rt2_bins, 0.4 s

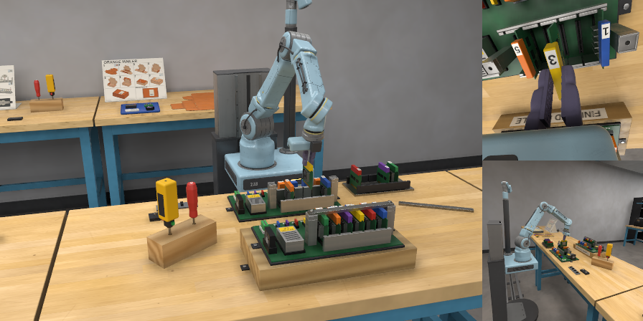R 525 51 161, -21 0 -98, 2 100 -1, 11. Base. Camera 1901 -507 686, -92 22 -33, 24 97 -2

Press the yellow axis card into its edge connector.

0 128 128 118 128 128 128 255 128 128 128
